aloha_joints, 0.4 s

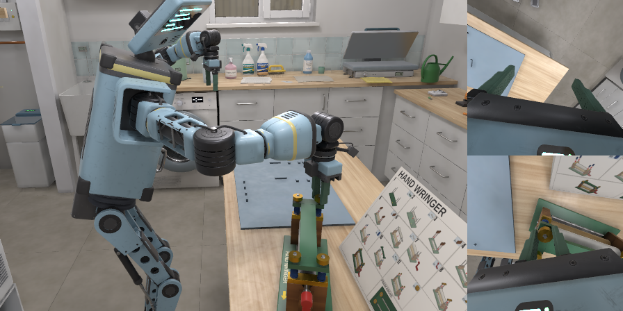R joints 96 75 -75 86 -94 92 6, 463 -538 176, 1 0 -100, 8 -100 0, 27. L joints 123 63 -79 117 -72 108 -122, 388 304 335, 0 1 -100, 0 100 1, 110. Torso joints 469. Base. Camera -57 -1338 689, 29 88 -38, 95 -32 -1
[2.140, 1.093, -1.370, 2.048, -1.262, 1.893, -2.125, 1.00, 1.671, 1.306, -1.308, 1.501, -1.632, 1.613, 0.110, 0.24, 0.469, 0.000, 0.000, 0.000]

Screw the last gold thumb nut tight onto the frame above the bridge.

[2.139, 1.094, -1.370, 2.049, -1.262, 1.892, -2.125, 1.00, 1.638, 1.306, -1.269, 1.506, -1.643, 1.622, 0.960, 0.17, 0.470, 0.000, 0.000, 0.000]
